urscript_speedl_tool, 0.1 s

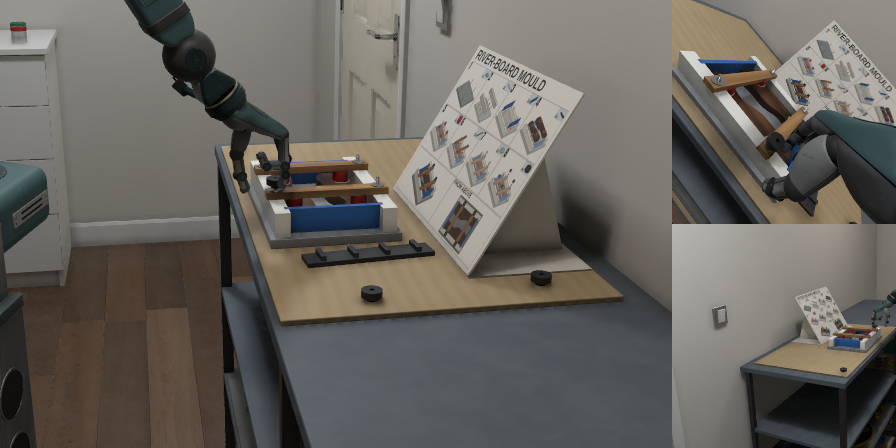R -108 436 1416, 0 100 0, 91 0 40, 27, tips 15 19 125, 14 79 126, 6 43 74. Base. Camera 1405, 1 34 94, 100 -2 0

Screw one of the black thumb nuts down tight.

speedl(in_tool([0.052, -0.043, 0.004, -0.02, -0.01, -0.11]), a=5)
rq_move(191)
set_thumb([0.000, 0.000, 0.000])
set_index([-0.001, -0.015, -0.002])
set_middle([0.000, 0.000, 0.000])
set_base([0.000, 0.000, 0.00])
